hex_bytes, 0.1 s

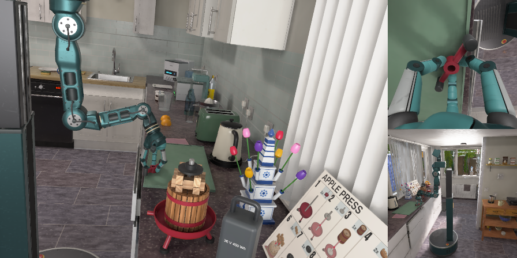R -106 577 1208, 0 100 0, -88 0 47, 25, tips 0 -22 153, 18 10 152, -18 10 152. Base. Camera 1452, 4 30 95, 99 -12 0

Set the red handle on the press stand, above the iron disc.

7FF8007B3800800800ED28008008007FF7FF80C7EE7FA808800800800
